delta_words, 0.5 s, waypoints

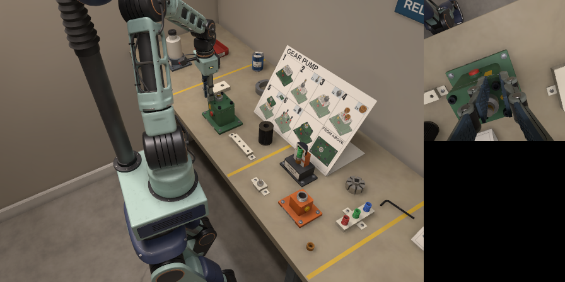R -65 823 1083, 0 100 0, -40 0 92, 19. Base. Camera 1805, -5 71 71, 100 6 0

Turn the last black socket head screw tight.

R right 1 up 1 near 2 ccw 18 close 19 B500500500
